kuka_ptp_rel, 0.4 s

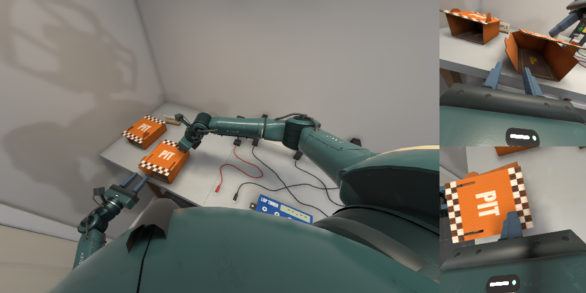R joints 62 24 -81 80 -117 48 9, 561 -3 88, 35 47 -81, 75 -65 -5, 0. L joints -1 9 6 79 -81 47 -98, 511 193 25, 76 -63 -14, -64 -77 -1, 44. Torso joints 464. Base. Camera 103 -26 588, 62 -22 -75, -33 -94 0

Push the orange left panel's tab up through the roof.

R: PTP_REL {A1 0.00, A2 0.03, A3 0.00, A4 0.07, A5 -0.04, A6 0.01, A7 0.05}
L: PTP_REL {A1 5.90, A2 -1.92, A3 -3.28, A4 -5.30, A5 -2.18, A6 -2.54, A7 0.43}
L: GRIP(34.1)
